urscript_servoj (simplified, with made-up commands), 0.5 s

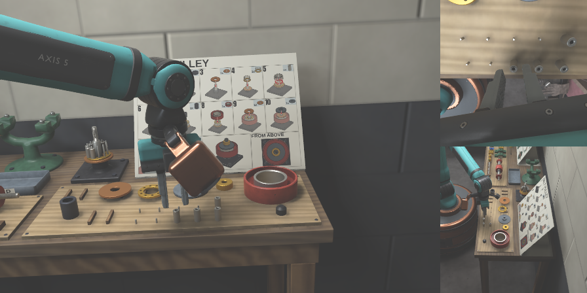R joints 10 1 109 0 69 115, 641 -102 50, 0 0 -100, 82 -57 0, 27. Camera 195 -633 418, 69 63 -36, 66 -75 -5
servoj([0.1752, 0.0210, 1.9074, 0.0022, 1.2125, 2.0024])
rq_move(193)

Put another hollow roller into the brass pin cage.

servoj([0.1752, 0.0285, 1.9316, 0.0025, 1.1808, 2.0023])
